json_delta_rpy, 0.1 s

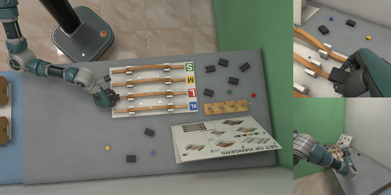R 641 -207 858, 18 41 -89, 75 -64 -15, 17, tips 16 25 124, 15 67 125, 6 46 62, -10 43 56, -22 42 51. Base. Camera 878 -219 2119, -9 10 -99, 75 66 -1

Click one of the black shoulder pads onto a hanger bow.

{"arm": {"position": {"x": 2.1, "y": 2.8, "z": -3.8}, "rotation": {"roll": 0.2, "pitch": 0.0, "yaw": -0.6}, "grip": 0.01}}
